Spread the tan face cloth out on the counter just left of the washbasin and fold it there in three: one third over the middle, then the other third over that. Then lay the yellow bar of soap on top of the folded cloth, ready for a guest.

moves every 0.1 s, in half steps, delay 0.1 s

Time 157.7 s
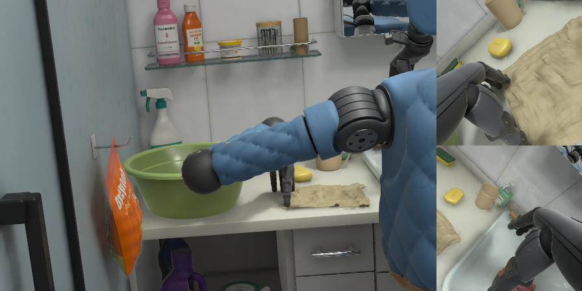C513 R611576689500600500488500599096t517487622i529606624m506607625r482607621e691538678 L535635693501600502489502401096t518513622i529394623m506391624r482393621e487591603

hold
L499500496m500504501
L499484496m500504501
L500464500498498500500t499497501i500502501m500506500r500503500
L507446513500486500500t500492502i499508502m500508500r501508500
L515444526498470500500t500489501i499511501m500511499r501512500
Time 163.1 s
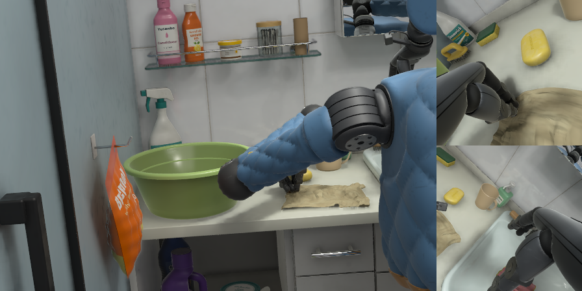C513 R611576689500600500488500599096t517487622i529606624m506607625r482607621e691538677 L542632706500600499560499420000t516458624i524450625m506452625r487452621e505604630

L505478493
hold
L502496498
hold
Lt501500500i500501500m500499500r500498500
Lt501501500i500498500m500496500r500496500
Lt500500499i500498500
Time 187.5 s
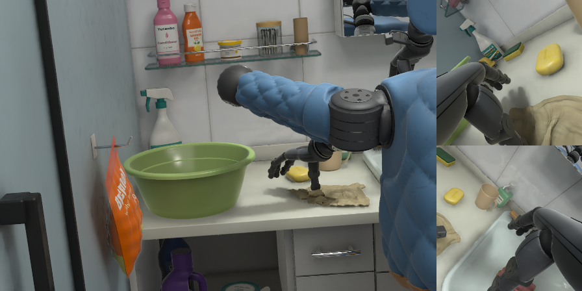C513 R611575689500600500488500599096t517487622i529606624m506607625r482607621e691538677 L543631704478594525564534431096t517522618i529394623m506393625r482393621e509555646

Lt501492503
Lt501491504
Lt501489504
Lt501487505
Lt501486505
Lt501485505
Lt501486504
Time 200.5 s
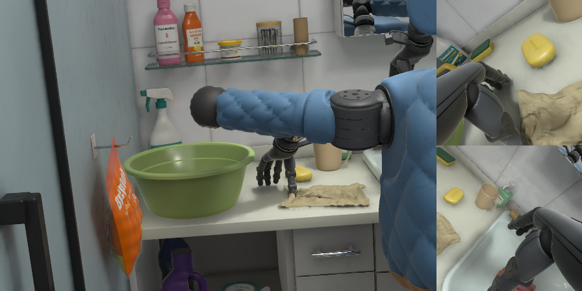C513 R611575689500600500488500599096t517487622i529606624m506607625r482607621e691538677 L531635710497600508537508408096t518515621i529394623m506393625r482393621e492563626

Lt498497501
hold
Lt497496501
L500498498t497494502i500502501m500503500r500503500
L502494498t498490502i499508501m500508500r501508500
L506486499t499487502i499511501m500512500r501512500
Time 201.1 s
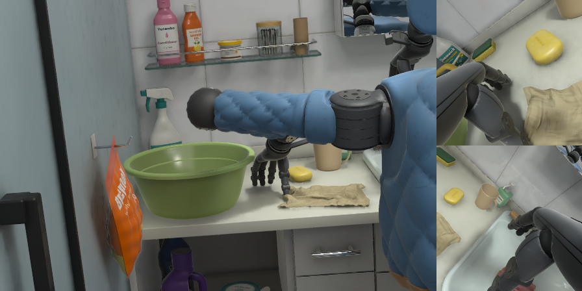C513 R611576689500600500488500599096t517487622i529606624m506607625r482607621e691538677 L529635710497600508536508407096t517513622i529396624m506395625r482396621e492563625

L510476500t500488501i499512500m500512500r501512500
L518470501500504500500t500487500i499511500m500512500r501512500
L528468497496510499500t500488500i499512500m500512500r501512500
L534470496491516498500t500486500i499512500m500512500r501512500
L534478496489520496500t500496500i500501500m500501500r500505500
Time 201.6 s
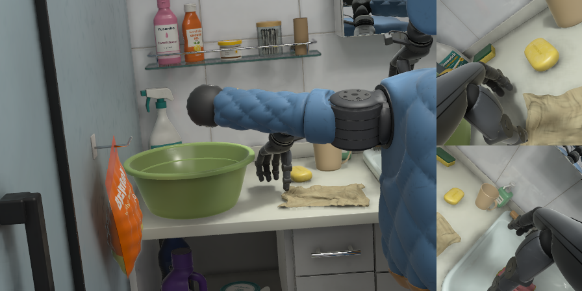C513 R611576689500600500488500599096t517487622i529606623m506607625r482607621e691538677 L534629710498600506532506405061t517493623i527416625m506415625r484416621e492560626

L529488494489520496500t500491500i500503500m500501500r500504500e508482511
L521492494491516498500t500498500i500504500m500505500r500503500e508486511
L515492495494512499500t500497500m500505500
Lt500501500i500501500m500501500
L504496499t500492499i500504499m500501499
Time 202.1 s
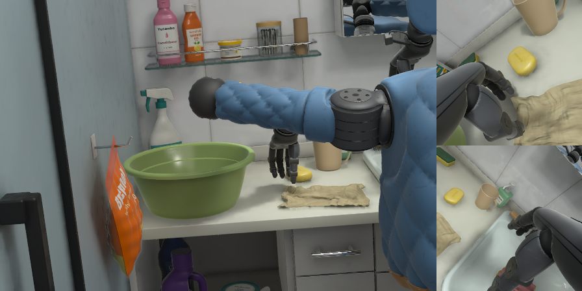C513 R611576689500600500488500599096t517487622i529606624m506607625r482607621e691538677 L539626709500600498517498402047t517485624i526422625m506421625r485422621e493557627

Lt500499500i500501500m500502500
Lt500497500i500503500
L502500498t500503500i500498500m500501500
L495518493502506500500i500498500
L486536490504510501500
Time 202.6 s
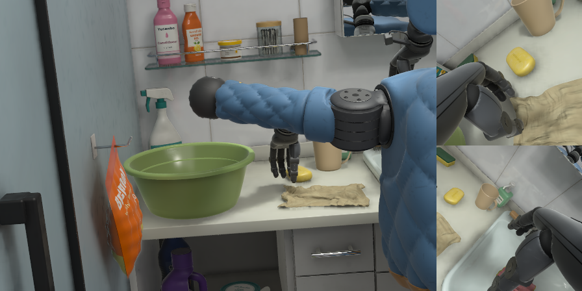C513 R611575689500600500488500599096t517487622i529606624m506607625r482607621e691538677 L540627709500600498517498401043t517483623i526423624m506422624r485422621e493558627

L488538492
L497530496
L502516498
L502504498500502500500
hold
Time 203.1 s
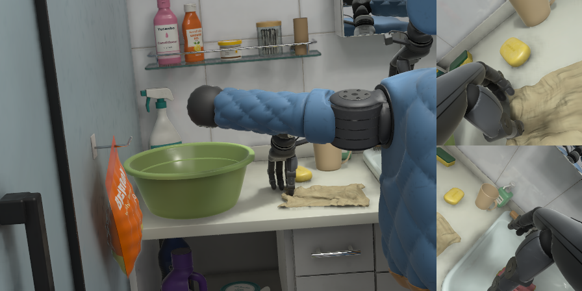C513 R611575689500600500488500599096t517487622i529606624m506607625r482607621e691538677 L537635708500600500513500401045t517484623i526422624m506422624r485422621e492562626

hold
L503500495t500497500i500502500m500502500r500503500
L503500493t500495500i500505500m500504500r500505500
L502500491m500504500r500505500
L502500491t500496500m500504500r500505500
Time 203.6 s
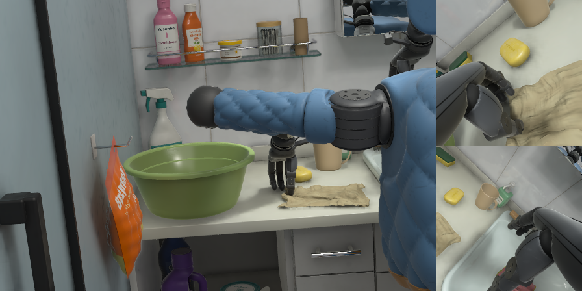C513 R611576689500600500488500599096t517487622i529606623m506607625r482607621e691538677 L537635707500600500512500401039t517481623i526425625m506426624r485427621e492562625

L502500491t500497500i500505500m500504500r500505500
L502500491t500497500m500504500r500505500
Lt500497500i500505500m500504500r500505500
L502500491t500497500i500505500m500504500r500505500
L502500491t500497500i500505500m500504500r500505500
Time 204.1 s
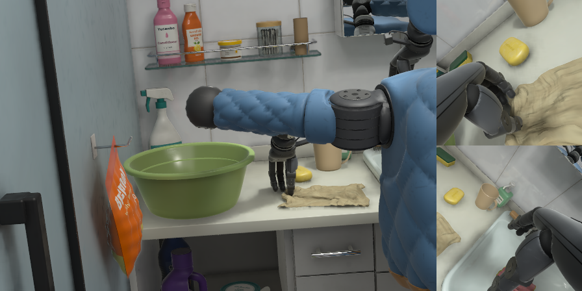C513 R611576689500600500488500599096t517487622i529606624m506607625r482607621e691538677 L537635706500600500512500401029t517476623i526429625m506432624r486434621e491562624

L502500491t500496500i499506500m500504500r500506500
L502500491i499506499m500504500r500506500
L502500491t499496500i499506499m500504500r501506500
L502500491t499496500i499506500m500504500r501506500
L502500491t500496500m500504500r501506500
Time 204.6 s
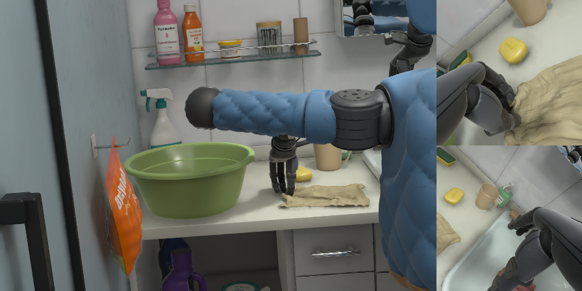C513 R611576689500600500488500599096t517487622i529606624m506607625r482607621e691538677 L538635705500600500512500401016t517470623i525437625m506439624r487444621e491562624

L502500491t500496500i500505500m500504500r501506500
L502500491t500496500i499506499m500504500r501506500
L502498491t500496500i499506499m500504500r500505499
L503498493t500496500i499505500m500504500
Lt500496500i500504500m500505500
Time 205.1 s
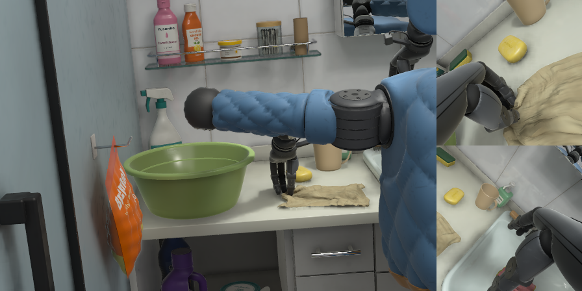C513 R611576689500600500488500599096t517487622i529606624m506607625r482607621e691538677 L538635703500600500512500401003t517465623i524444625m506445624r487452621e490562623

Lt500496500i500505500m500505500
Lt500495500i499506500m500505500
Lt500495500i499506499m500505500
Lt500494500i499507499
Lt500494498i500505498m500502499
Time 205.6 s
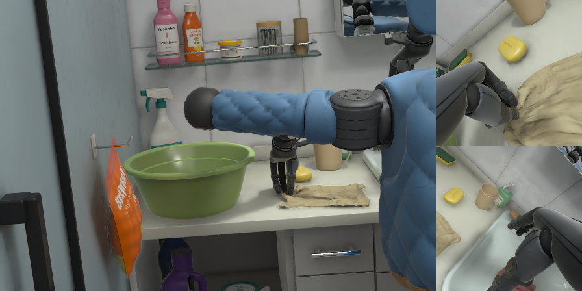C513 R611576689500600500488500599096t517487622i529606624m506607625r482607621e691538677 L538635703500600500512500401000t517463625i524447626m506450626r487452621e490562623

Lt501486496i499510497m500505498
Lt502479492i499513495m500507496
L502498498t503476491i499514494m500508496
L502490498
L501482496
L503474493
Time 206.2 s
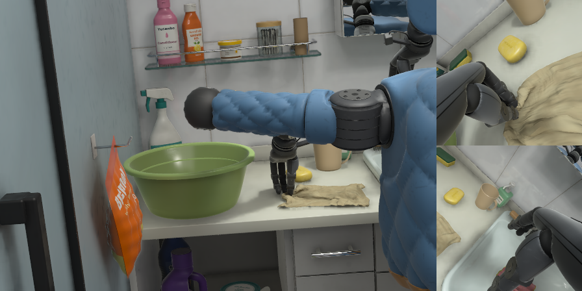C513 R611576689500600500488500599096t517487622i529606624m506607625r482607621e691538677 L538634703500600499512499401000t516462624i524448625m506450625r487452621e490562622

L504472491
L503480493
L501490496
hold
hold
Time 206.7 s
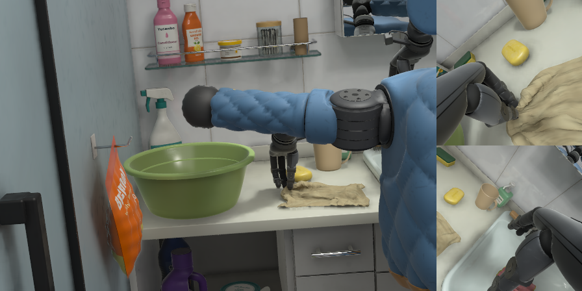C513 R611576689500600500488500599096t517487622i529606624m506607625r482607621e691538677 L538630702500600499512499401000t516462624i524448625m506450625r487452621e490561621

hold
L506496501498480509500e519486535
L511496502493458518500
L515496505490448522500
L515498503488444525500
L515498503488442525500e575486592
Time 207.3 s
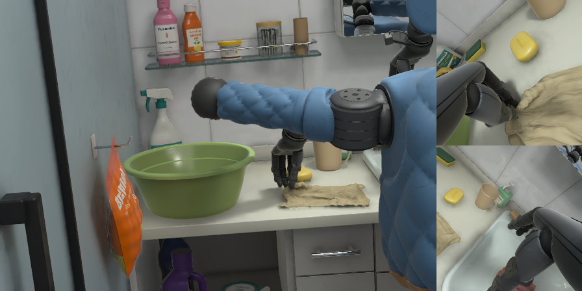C513 R611576689500600500488500599096t517487622i529606624m506607625r482607621e691538677 L539630703489599492542497409000t516462624i524448625m506450625r487452621e499557636

L515496503490442524500
L513496504488442525500
L513498504488442525500
L516498501490440524500e590506564
L522496496492442522500e592496556
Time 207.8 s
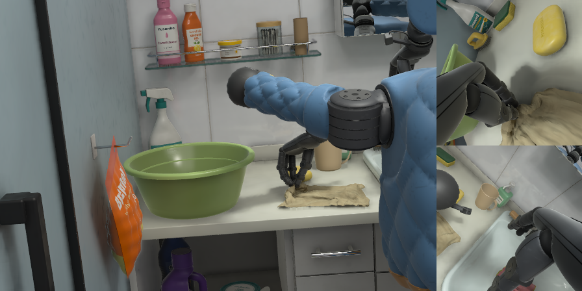C513 R611576689500600500488500599096t517487622i529606624m506607625r482607621e691538677 L542630703477593472583504445000t516462624i524448625m506451625r487452621e521557656

L534490485495446515500e584490543
L546488475500450510500e573486531
L547488471503456507500e559486521
L540490474503464506500e546494516
L523496483501478504500e528498509
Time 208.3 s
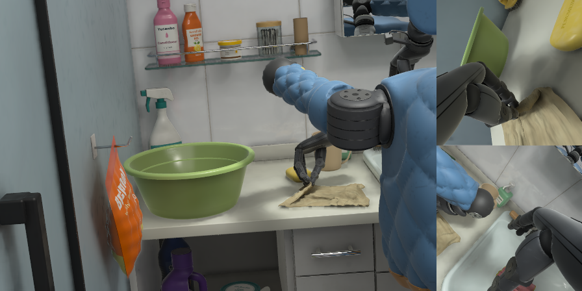C513 R611575689500600500488500599096t517487622i529606624m506607625r482607621e691537677 L552628698483590461598514489000t516462624i524448625m506451625r487452621e538553663

hold
hold
L500496498
hold
hold
L518498499
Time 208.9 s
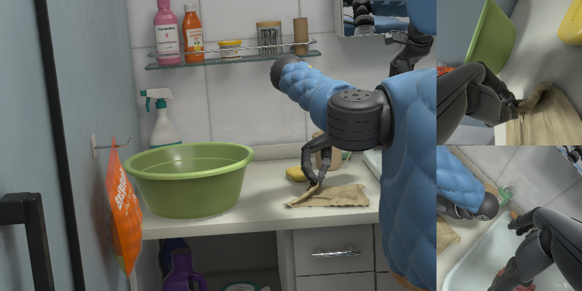C513 R611575689500600500488500599096t517487622i529606624m506607625r482607621e691538677 L554628697484590460599515495000t516462624i524448625m506451625r487452621e540553663

L536500499
L546504505
L545508514
L541510521
L531510523
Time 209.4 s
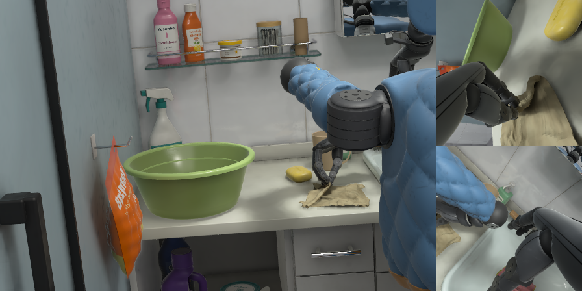C513 R611576689500600500488500599096t517487622i529606624m506607625r482607621e691538677 L564629699484590459599515495000t516462624i524448625m506451625r487452621e549557666

L517506513
hold
hold
hold
hold
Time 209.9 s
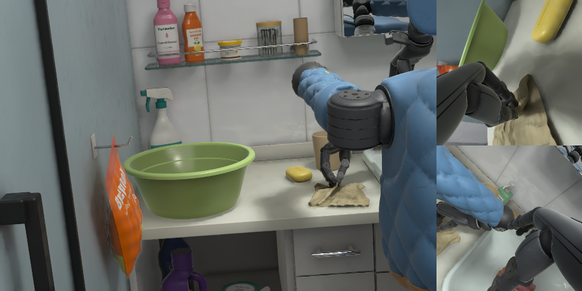C513 R611576689500600500488500599096t517487622i529606624m506607625r482607621e691538677 L567631702484590460599515495000t516462624i524448625m506451625r487452621e552559667

hold
L500498500
hold
L500498498
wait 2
L502500502505500495500
L503504504507500493500t503478492m500507497
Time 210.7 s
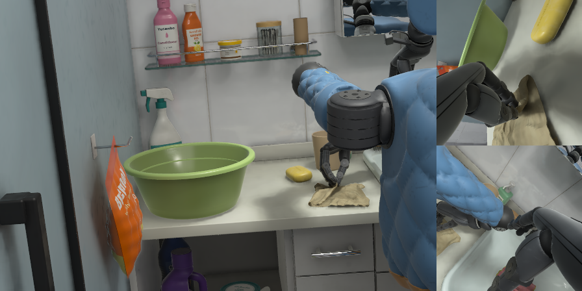C513 R611576689500600500488500599096t517487622i529606624m506607625r482607621e691538677 L567631702484590460599515495000t516462624i524448625m506451625r487452621e552559667

L502502502505500495500t502486495i499507497m500501498r500495501
Lt501501498i501494500m500489500r499486501
Lt501511499i501485499m500484499r498483501
L500496498t501514500r499489500
Li501489500m500490500r499492499
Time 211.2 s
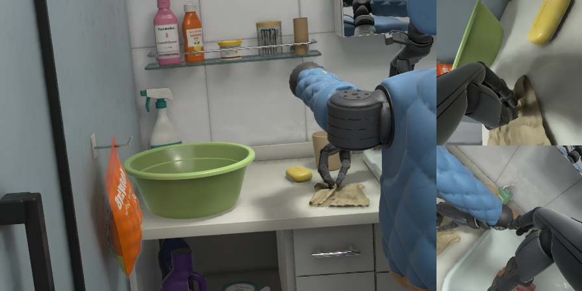C513 R611576689500600500488500599096t517487622i529606623m506607625r482607621e691538677 L568632703487592463599512495012t517467623i525439625m506439624r486437622e551559667

Lt500505500m500495500
Lt500501500i500498500r500497500
hold
hold
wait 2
L500476498t500502500i500498500m500498500r500498500
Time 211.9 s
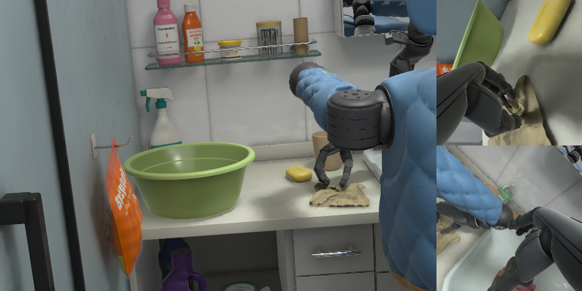C513 R611576689500600500488500599096t517487622i529606624m506607625r482607621e691538677 L568632703487592463599512495026t517475624i525432625m506432624r486432621e551559667

L499458496502506498500t500503500m500497500r500497500
L498462492503512495500t500508500i501492500m500492500r499492500
L498482492504510497500t500508500r499493500
Lm500495500
hold
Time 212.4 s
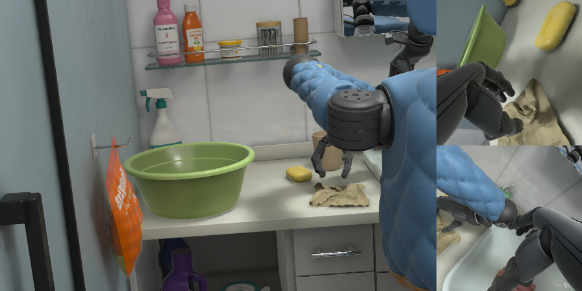C513 R611575689500600500488500599096t517487622i529606624m506607625r482607621e691538677 L567626702487593465599510489043t517483624i526424625m506424624r485424621e547554665

hold
hold
L478488492503506493500e471482489
L455478488510516486500e434466476
L450476481515534481500e407458459
L460482473516550479500e398464448
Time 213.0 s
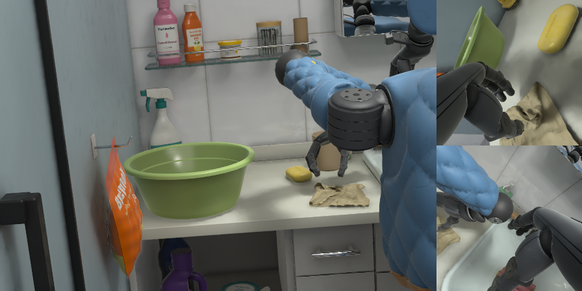C513 R611576689500600500488500599096t517487622i529606624m506607625r482607621e691538677 L561623701491595471598504481044t517484624i526423625m506423624r485423621e535547660

L481488467516562479500e408472444
L500494465517566482500e420482446
L507496464517568484500e429492446
L507502464515568485500e426502441
L506500468513560485500
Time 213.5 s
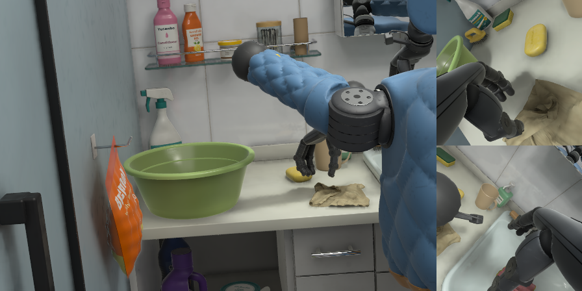C513 R611576689500600500488500599096t517487622i529606623m506607625r482607621e691538677 L558622694496599490570496428044t517484624i526423625m506423624r485423621e512542645

L505498475510550488500
L503496485507528493500
hold
L504498497500500500500
hold
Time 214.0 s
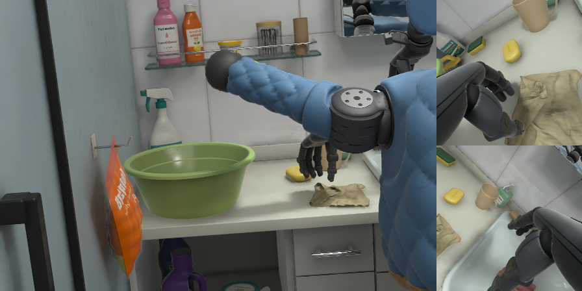C513 R611575689500600500488500599096t517487622i529606623m506607625r482607621e691538677 L559622690502600497545497411044t517484624i526423625m506423624r485423621e503545637

L502496498500504500500r500499500
L506498497500524500500
L511498494500546500500
L514498489500560500500
L516498489500568500500e466528462
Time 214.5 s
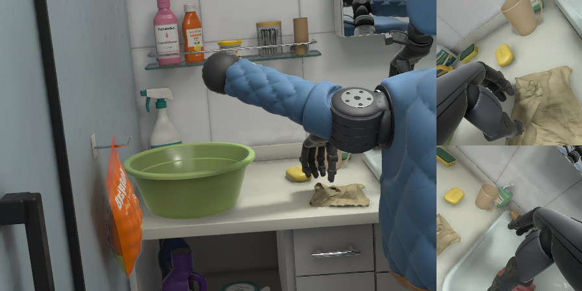C513 R611576689500600500488500599096t517487622i529606623m506607625r482607621e691538677 L561622689501600497523497403044t517484624i526423625m506423624r485422621e499547632

L517500491500570500500e471526465
L515500491500570500500
L517500491500572500500e483518475
L517498491500572500500
L517498491500568500500
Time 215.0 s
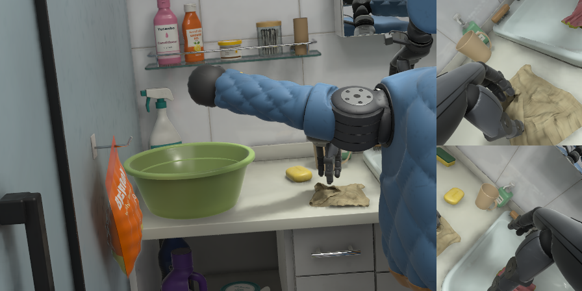C513 R611576689500600500488500599096t517487622i529606623m506607625r482607621e691538678 L565623686499600496458496409044t517484624i526423625m506423624r485422621e492552624

L517498491502566500500
L517500491502566500500
L515500491500566500500e503524516
L517498491500568500500
L516500487500570500500
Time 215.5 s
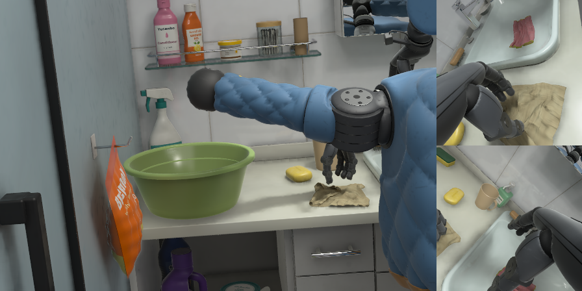C513 R611575689500600500488500599096t517487622i529606624m506607625r482607621e691537677 L568623685497600498413497451044t517484624i526423625m506423624r485422621e493555626

L518502488500572500500
L518502488500572500500
L518502488500572500500
L518502488500572500500e536512552
L519502490500572500500e541510553
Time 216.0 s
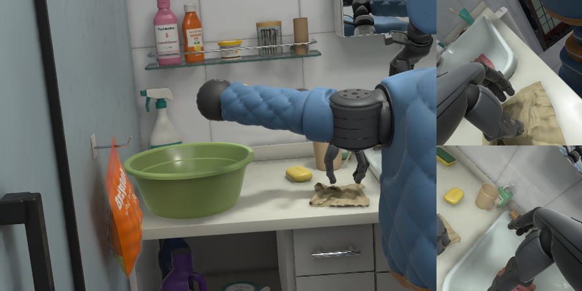C513 R611576689500600500488500599096t517487622i529606623m506607625r482607621e691538677 L573624682497600500401497516044t517484624i526423625m506423624r485422621e500561638

L517502491500570500500e545508553
L517502491500570500500e546508548
L519500490500572500500e550508547
L518502488500572500500e551506545
L517502491500570500500e553502543
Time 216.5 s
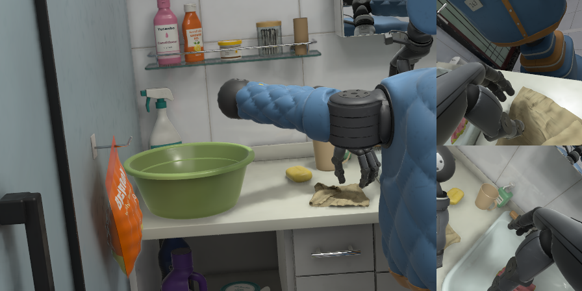C513 R611575689500600500488500599096t517487622i529606623m506607625r482607621e691537677 L577625680498600501433498574044t517484624i526423625m506423624r485422621e512563650

L515502491500564502500
L513502491500556502500
L509500494500538500500
L506498497500516500500
hold
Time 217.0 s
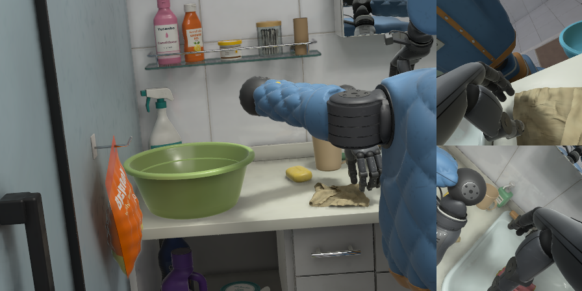C513 R611576689500600500488500599096t517487622i529606623m506607625r482607621e691538677 L580626678499600502476498597044t517484624i526423625m506423624r485422621e521563657

hold
L507518495500506500500i500499500m500499500
L511538494498514498500
L509542494498510498500e518522511
L504532497500504500500
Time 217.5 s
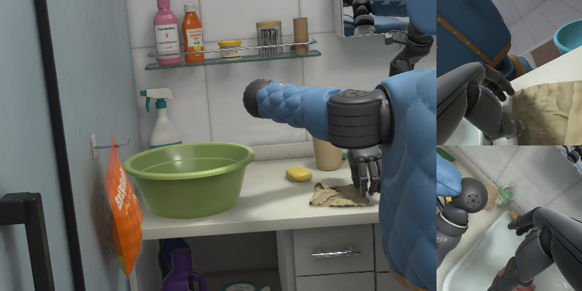C513 R611576689500600500488500599096t517487622i529606624m506607625r482607621e691538677 L582632678500600500482499598045t517484624i526422625m506422624r485422621e524567658

L502516498
hold
hold
hold
L500502500t500495500i500504500m500505500r500505500
L500502502
